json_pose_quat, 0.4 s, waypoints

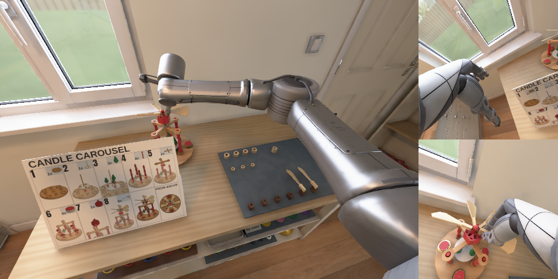R 761 60 1027, 3 21 -98, 99 -15 -1, 0, tips 17 40 134, 17 59 136, 7 49 68, -11 47 60. L 455 482 1227, 0 -1 -100, -97 -26 0, 104, tips 9 10 133, 25 -112 135, 6 -113 135, -11 -113 131. Base. Camera 138 -11 1387, 74 -12 -66, -16 -99 0
{"right": {"position": [0.761, 0.060, 1.027], "rotation": [0.073, -0.756, -0.646, -0.080], "gripper": 0.000, "thumb": [0.017, 0.040, 0.134], "index": [0.017, 0.059, 0.136], "middle": [0.007, 0.049, 0.068], "ring": [-0.011, 0.047, 0.060]}, "left": {"position": [0.455, 0.482, 1.227], "rotation": [0.002, 0.794, -0.608, 0.003], "gripper": 0.104, "thumb": [0.009, 0.010, 0.133], "index": [0.025, -0.112, 0.135], "middle": [0.006, -0.113, 0.135], "ring": [-0.011, -0.113, 0.131]}, "base": [0.000, 0.000, 0.000]}

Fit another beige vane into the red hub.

{"right": {"position": [0.761, 0.060, 1.017], "rotation": [0.072, -0.744, -0.659, -0.083], "thumb": [0.016, 0.053, 0.129], "index": [0.019, 0.046, 0.131], "middle": [0.007, 0.048, 0.068], "ring": [-0.011, 0.046, 0.061]}}
